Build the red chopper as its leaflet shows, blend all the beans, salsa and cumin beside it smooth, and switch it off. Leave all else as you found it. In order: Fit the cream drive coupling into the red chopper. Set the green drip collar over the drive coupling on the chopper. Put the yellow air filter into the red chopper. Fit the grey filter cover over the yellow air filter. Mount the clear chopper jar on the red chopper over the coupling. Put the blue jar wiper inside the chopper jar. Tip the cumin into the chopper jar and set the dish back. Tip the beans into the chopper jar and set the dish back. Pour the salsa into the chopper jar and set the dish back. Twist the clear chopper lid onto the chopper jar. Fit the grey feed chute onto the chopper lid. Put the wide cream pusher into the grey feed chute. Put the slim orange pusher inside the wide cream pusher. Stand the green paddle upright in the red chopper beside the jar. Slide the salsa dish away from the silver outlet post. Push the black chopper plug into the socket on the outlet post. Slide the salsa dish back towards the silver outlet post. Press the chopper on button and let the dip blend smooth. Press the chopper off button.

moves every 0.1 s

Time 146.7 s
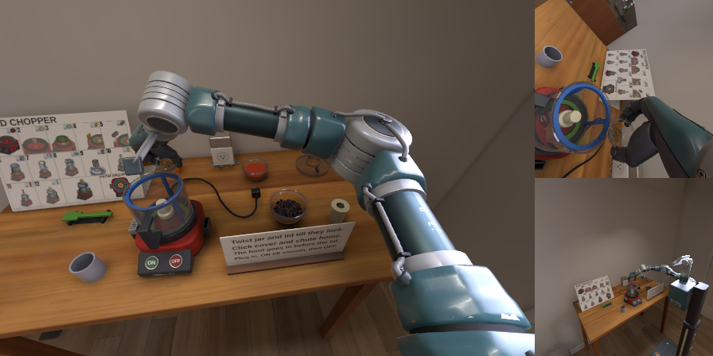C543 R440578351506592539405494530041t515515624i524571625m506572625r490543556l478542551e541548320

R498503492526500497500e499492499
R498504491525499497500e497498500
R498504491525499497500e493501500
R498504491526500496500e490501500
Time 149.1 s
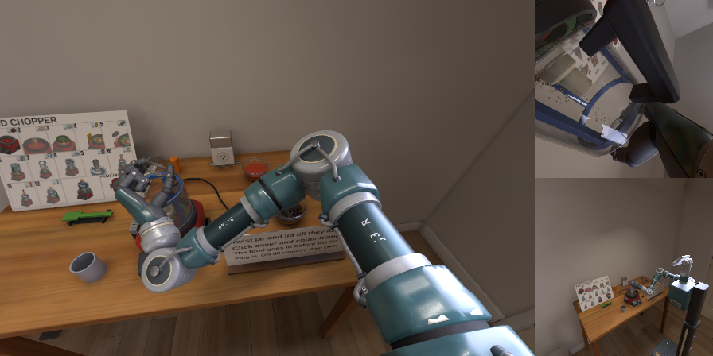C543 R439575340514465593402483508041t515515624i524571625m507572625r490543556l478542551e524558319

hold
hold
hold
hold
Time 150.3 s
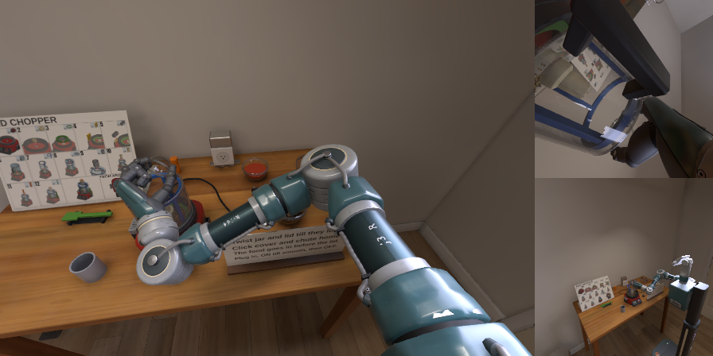C543 R439576343514483598402483511041t515515624i524571625m507572625r490543556l478542551e530565319

R501500508471500504500e511500501
R500497508470500503500t501517497e510496501
R500496508470500503500t501516498e512494502
R501496507470499504500t502518497m499491497e510491501
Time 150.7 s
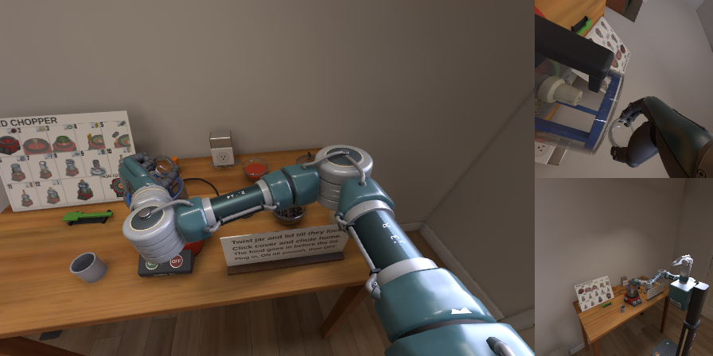C543 R440578347514524596403484518041t515515624i524571625m507572625r490543556l478542551e534564320

R501495507470500504500t501516498m499492498e509488501
R501494508470500503500t501517497e509488501
R500495507470500503500t501516498e508492501
R500495507470500504500
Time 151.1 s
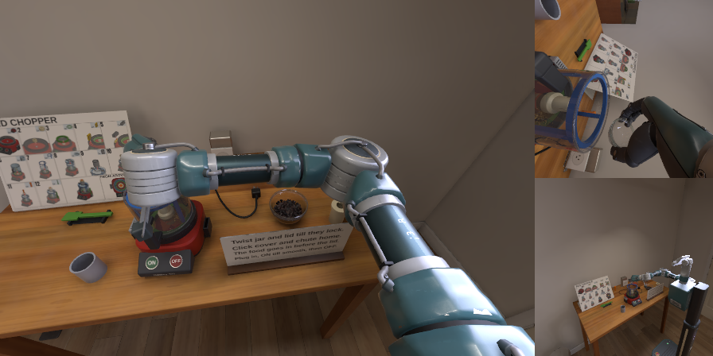C543 R440578349512558581404487524041t515515624i524571625m506572625r490543556l478542551e537560320

R501494507470500504500t501518497m500491497
R501496507470499503500t501516498m500492498
R500497507471499503500
R498497506471500504500
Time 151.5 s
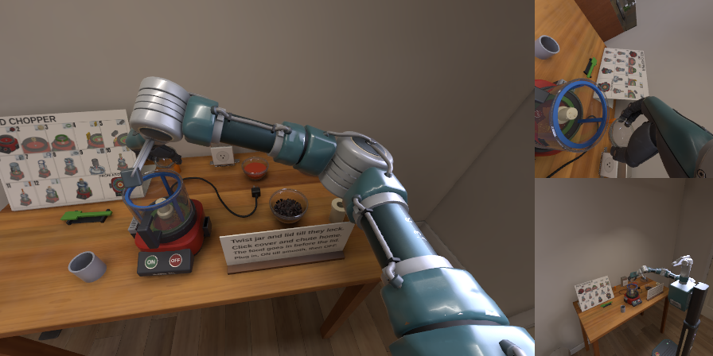C542 R438574353507589546404493528041t515515624i524571625m506572625r490543556l478542551e535557321

R496497505471500504500
R492495504473500504500
R489494504477500503500t501517497m500492497
R490495502483500502500
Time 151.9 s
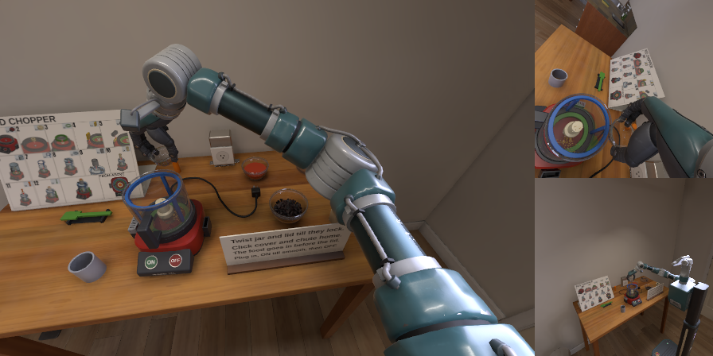C542 R435572354501599510405498530041t515515624i524571625m506572625r490543556l478542551e528557321

R493497501490500502500t501519497i499490498m500491497
R497498499496500501500t500516498i499492499m500492498
hold
R500499498500500500500
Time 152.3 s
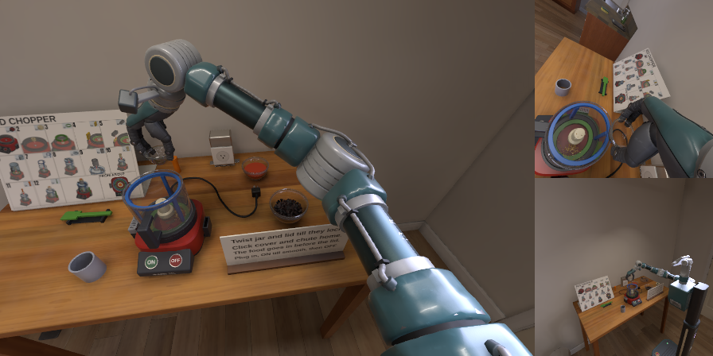C542 R433572354500600500405500530041t515515624i524571626m506572625r490543556l478542551e526557320

Rt501516498i499491498
hold
hold
hold
R500500499
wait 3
R507500496
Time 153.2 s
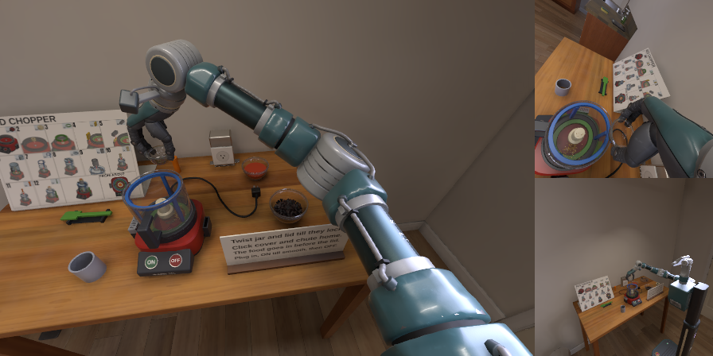C542 R434572354500600500405499530041t514515624i524571626m506572626r490543556l478542551e526557321

R518500492500501499500
R535501486500502500500e535506503
R548501481500503500500
R556504478499503500500t502517498
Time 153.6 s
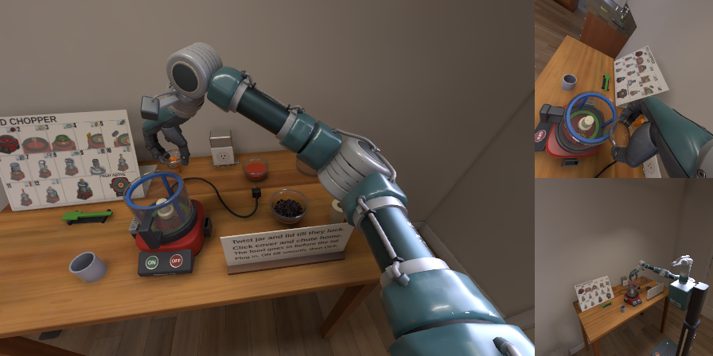C543 R446574349500600501405500532041t514515624i524571626m506572626r490543556l478542551e542562320

R556507477499503499500t502519497i499490498m500491497
R551515479499503499500t503522496i498489497m500489496
R544522482t502523496i498488497
R537533485499502499500
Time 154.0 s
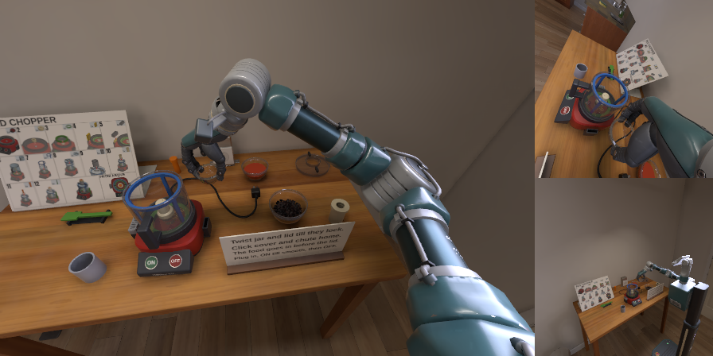C543 R469580340500600500407500536040t515515624i524571626m506571625r490543556l478542551e562569316

R530542488
R524552490500501500500t501516498i499492498m500493498
R518558492500501500500e529529479
R515561493e526527478
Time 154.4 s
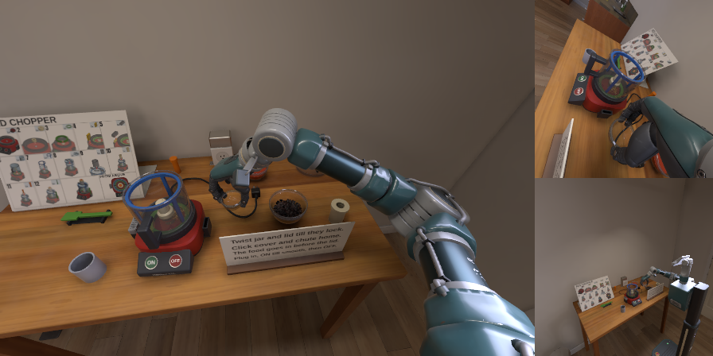C543 R479597336500600500407500538041t515515624i524571626m506571625r490543556l478542551e575581309

R513559494
R508549495
R504537497
R500529499t501517497i499491498m500492497
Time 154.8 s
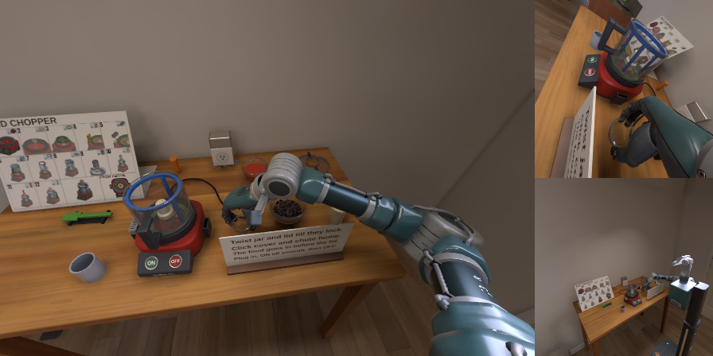C543 R484619334501600500408501538041t515515624i524571625m506572625r490543556l478542551e581590302

R500527499t501516498m500492498
R499525499
R499521499
R499515499
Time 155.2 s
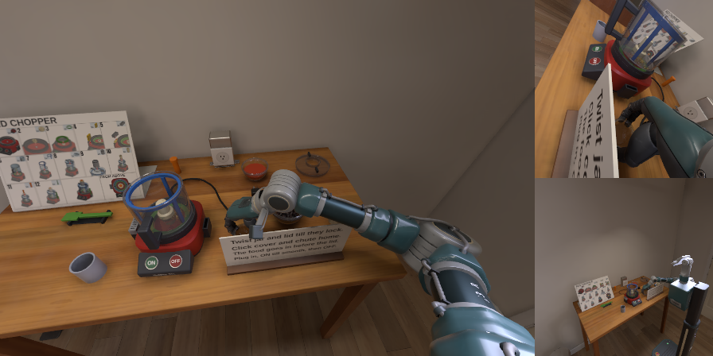C543 R484631334501600500408501538041t515515624i524571625m506572625r490543556l478542551e582595299

R499510499
R499504499
hold
hold
Rt501512499i499494499m500494498
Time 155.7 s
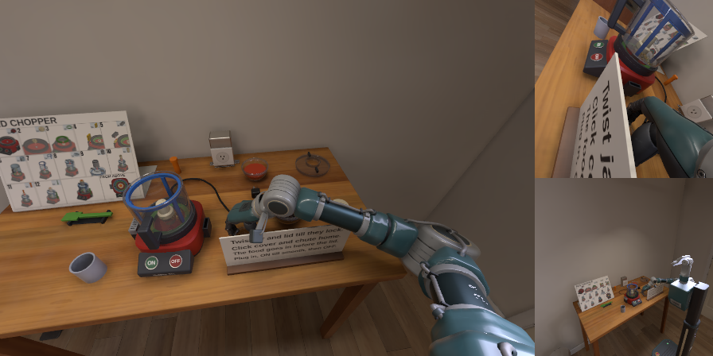C543 R484634334501600500408501538041t515515624i524571625m506572625r490543556l478542551e582596298

Rt500504500i500498500m500498500
Rt500499500i500501500m500501500
Rt500499500i500501500m500501500
Rt500499500i500502500m500502500
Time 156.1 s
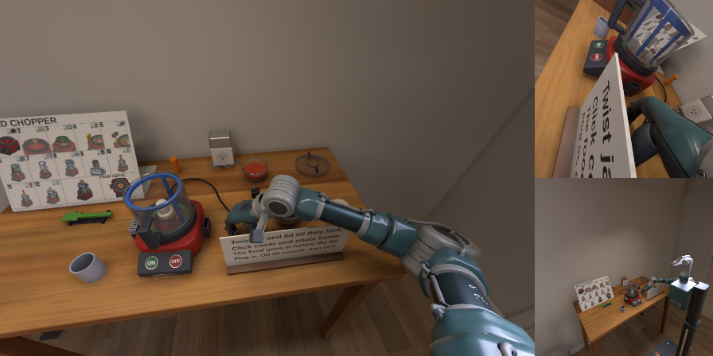C543 R484634334501600500408501538045t515513624i524573626m506573626r490543556l478542551e582596298

Rt500498500i500502500m500502500
Rt500495500i500507500m500507500r500499501l500499501
Rt500491500i500513500m500513500r500499502l500500503
Rt500489500i500515500m500515500r500498506l500499503
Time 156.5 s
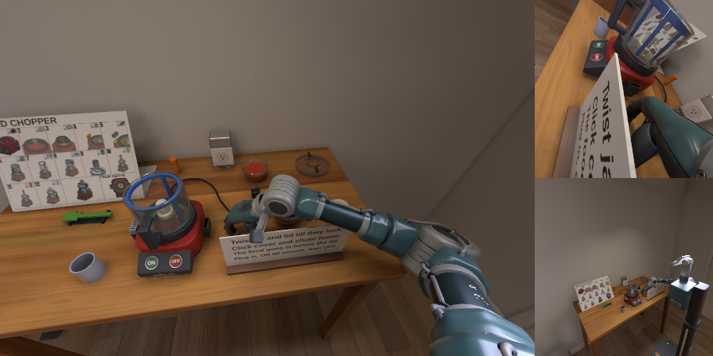C543 R484634334501600500408501538061t515507625i524583626m506583626r490542557l478541553e582596298

Rt500492500r500499504l501498506
Rt500498500r500499507
Rl500500503
Rt500502500r500499503l500500502
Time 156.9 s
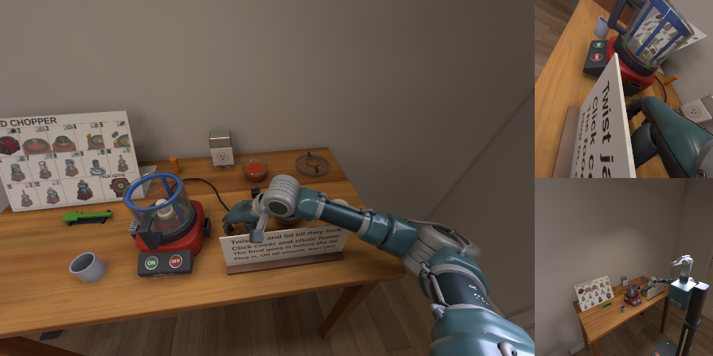C543 R484634334501600500408501538073t515502625i524590626m506591626r490540565l478540558e582596299

Rr500500502
hold
Rr500500501l501500501
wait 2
R499495499t500505500i499496500m500495500
R499489499t500511500i499490500m500489500
R500478499t500511500i500490500m500488500
